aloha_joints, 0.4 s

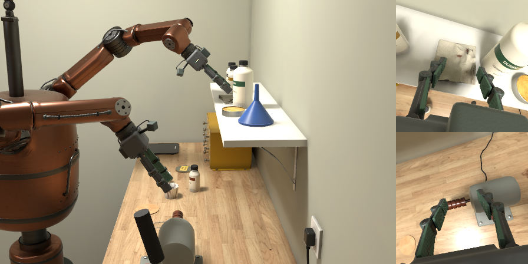R joints 118 100 -109 111 -89 57 -145, 568 -390 274, 57 0 -82, 0 -100 0, 69. L joints 130 40 -106 57 -77 62 -136, 782 43 481, 73 0 -69, 0 -100 0, 72. Torso joints 447. Camera 649 -1678 811, 1 96 -28, 100 -2 -1
[2.265, 0.695, -1.852, 1.002, -1.342, 1.078, -2.370, 0.52, 2.053, 1.752, -1.896, 1.944, -1.555, 0.993, -2.528, 0.50, 0.447]

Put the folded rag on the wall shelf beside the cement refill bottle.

[2.252, 0.670, -1.819, 0.865, -1.279, 1.158, -2.496, 0.54, 2.052, 1.752, -1.896, 1.944, -1.555, 0.993, -2.529, 0.50, 0.447]
